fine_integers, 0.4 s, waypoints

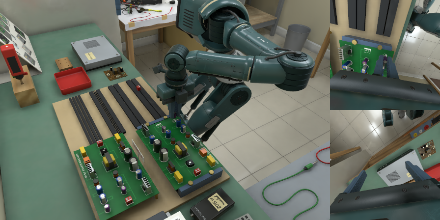R 400 -229 208, 0 0 -100, 0 100 0, 110. L 242 401 76, 1 0 -100, -94 -35 -1, 11. Base. Camera 371 1035 656, -12 -74 -66, -99 15 0
40040,-22885,20825,1,31411,10,11000,24160,40074,7564,-25747,17911,-173,1111,0,0,0

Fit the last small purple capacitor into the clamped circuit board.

40061,-22897,20795,2,31417,6,11000,24137,40123,7132,-25749,17940,-92,43,-1,5,1
